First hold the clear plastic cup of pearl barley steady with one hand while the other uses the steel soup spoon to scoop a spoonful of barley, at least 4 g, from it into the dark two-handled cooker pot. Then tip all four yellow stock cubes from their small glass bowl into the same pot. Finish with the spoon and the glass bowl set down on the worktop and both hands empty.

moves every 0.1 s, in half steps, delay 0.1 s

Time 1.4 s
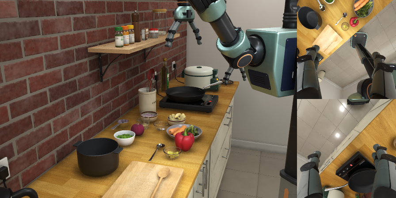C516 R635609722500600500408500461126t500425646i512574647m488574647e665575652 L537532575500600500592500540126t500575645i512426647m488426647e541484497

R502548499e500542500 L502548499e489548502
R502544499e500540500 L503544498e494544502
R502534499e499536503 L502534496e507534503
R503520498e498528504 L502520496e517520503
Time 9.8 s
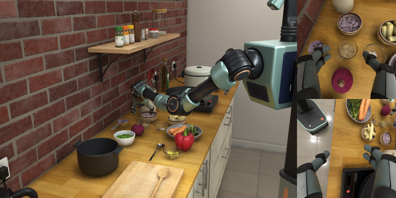C516 R605620710457584468410463525085t500448645i512551647m488551647e663579656 L489643677506579562598508481082t500550646i512452647m488452647e534601577

R454494478478526517500
R455494482477524516500
R456494484477524516500
R456494484477526516500
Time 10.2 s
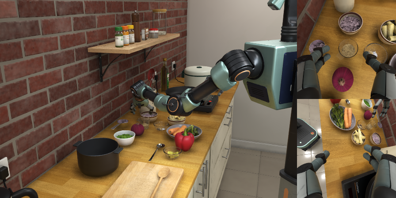C516 R595619706442573464421460547086t500448645i512551647m488551647e662581654 L488643676505578562598508482083t500551646i512451647m488451647e534601577

R455496482475526517500
R455494482476524518500
R454494485478524517500
R454496485477524516500
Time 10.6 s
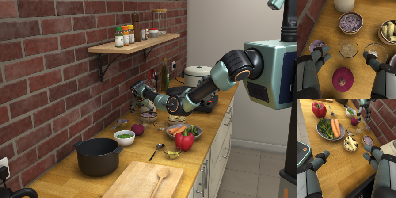C516 R584618703427559464436462567086t500448645i512551647m488551647e662584652 L488643676505578562598508482083t500551646i512451647m488451647e534601577

R452496486475526517500
R452496486475526517500
R453494488475524517500
R455494487475524517500
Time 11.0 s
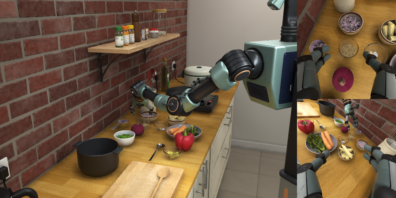C516 R573617701416544469454470583086t500448645i512551647m488551647e660590648 L488643676505578562598508482083t500551646i512451647m488451647e534601577

R453496488475524517500
R453494488477524516500
R453494488475524517500
R455494487475524517500
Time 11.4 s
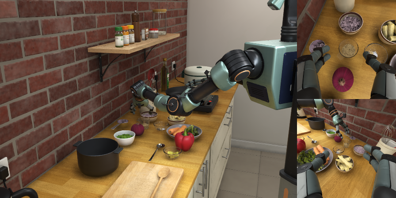C516 R562616699407529478472482594086t500448645i512551647m488551647e657594643 L488643676505578562598508482083t500551646i512451647m488451647e534601577

R455494487474524515500
R455494487474524515500
R469494489482518512500
R487496494
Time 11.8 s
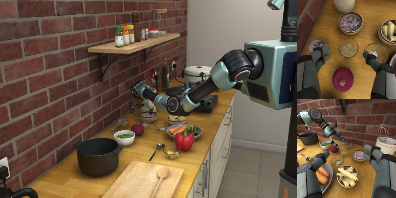C516 R552615697402516490490499599086t500448645i512551647m488551647e654599637 L488643676505578562598508482083t500551646i512451647m488451647e534601577

hold
hold
hold
hold
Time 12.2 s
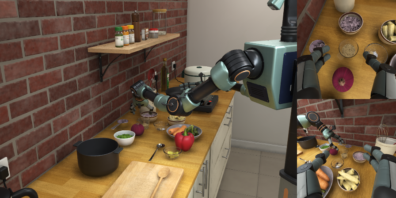C516 R551615697401514492492500600086t500448645i512551647m488551647e653600635 L488643676505578562598508482083t500551646i512451647m488451647e534601577

R504496495 L503496498
R506494494 L505494497
R506494494 L507494496
hold
hold
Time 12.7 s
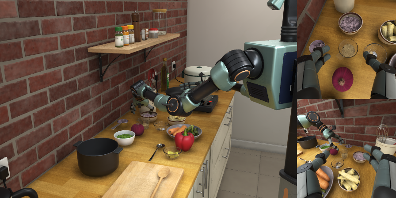C516 R551615697401514492492500600086t500448645i512551647m488551647e653601634 L488643676505578562598508482083t500551646i512451647m488451647e534601576

hold
L507514507498504504500
L512532514494508506500
L514538517493510504500
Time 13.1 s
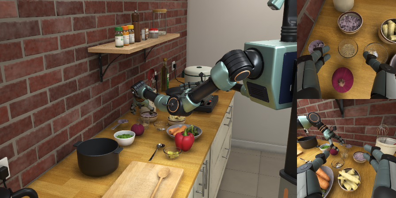C516 R551615696401514492492500600086t500448645i512551647m488551647e653601634 L489645677505579561598509480083t500551646i512451647m488451647e535601577

L511532517495508503500
L508528512
L507524510e504490524
L504520509
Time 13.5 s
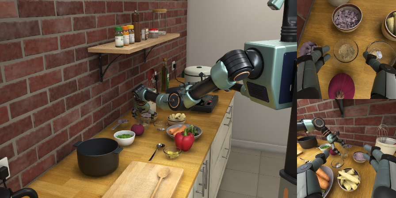C516 R551615697401514492492500600086t500448645i512551647m488551647e653601634 L490653681506581558596510475083t500551646i512451647m488451647e536598583

L504520509
L505518511
L508520509
L505510504
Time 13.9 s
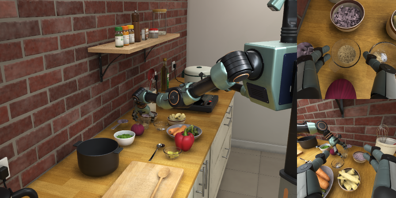C516 R551615697401514492492500600086t500448645i512551647m488551647e653602634 L491658683506581558596510475083t500551646i512451647m488451647e537595587

hold
hold
L504496495t500494500i500503500m500503500
Lt500488492i500511492m500511492
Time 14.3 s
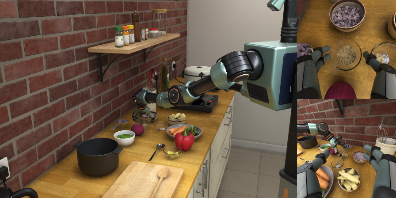C516 R551615697401514492492500600086t500448645i512551647m488551647e653602634 L491659684506581558596510475083t500551646i512451647m488451647e537593589

L505496497t500488489i500511491m500511491
Lt500492490i500512485m500512485
Lt500496499i500501502m500499502
Lt500494503i500503505m500500505
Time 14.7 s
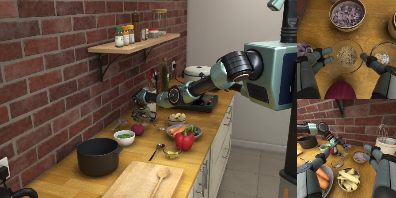C516 R551615697401514492492500600086t500448645i512551647m488551647e653602634 L491659684506581558596510475063t500542636i512461636m488463636e537593589

Lt500489502i500505506m500503506
Lt500490501i500510502m500507502
Lt500490498i500511498m500508498
hold
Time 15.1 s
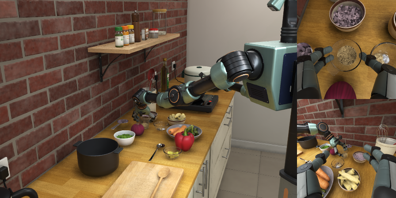C516 R551615697401514492492500600086t500448645i512551647m488551647e653602634 L491659684506581558596510475063t500540641i512459643m488461643e537593589

Lm500507498
Li500509498m500506499
hold
hold
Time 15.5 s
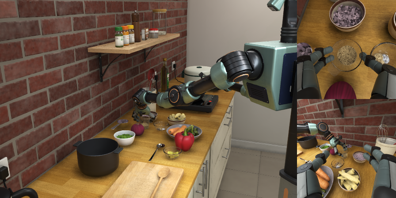C516 R551615697401514492492500600086t500448645i512551647m488551647e653602634 L491659684506581558596510475063t500540640i512460642m488462642e537593589

hold
L505494497
L507494496
hold
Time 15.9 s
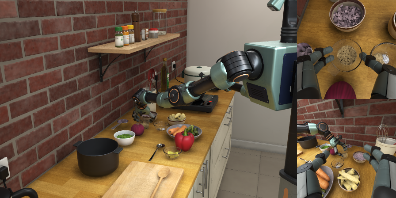C516 R551615697401514492492500600086t500448645i512551647m488551647e653602634 L491659684506581558596510475063t500540640i512459642m488462642e537593589

hold
hold
L504478495t500488498i500510499m500507499
L504462495m500508499
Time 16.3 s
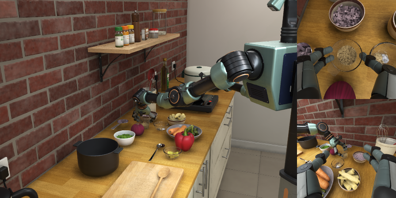C516 R551615697401514492492500600086t500448645i512551647m488551647e653602634 L491659684506581558596510475063t500540640i512460642m488462642e537594589

L502444492
L503432491
L508424490
L517426493
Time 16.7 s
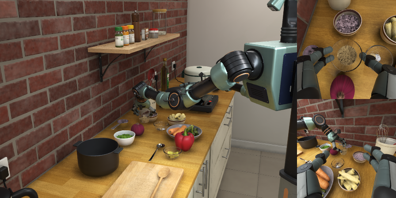C516 R551615697401514492491500600086t500448645i512551647m488551647e653602634 L491647682506581558596511475062t500540640i512460642m488462642e536597585

L538424503
L560426515500502500500
L578426523
L582430522497502499500
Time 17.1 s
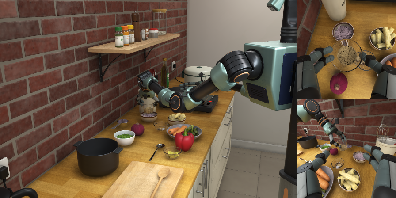C516 R551615696401514492492500600086t500448645i512551647m488551647e653602634 L499632684506581558596511475062t500540640i512460642m488462642e538600584

L583432519
L583432519
L584432518
L583434517
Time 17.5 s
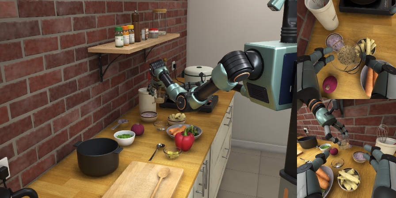C516 R551615697401514492492500600086t500448645i512551647m488551647e653602634 L516618689506582557596510475062t500540640i512460642m488462642e545601589

L583434517
L585436516
L587436514
L584440514503500501500
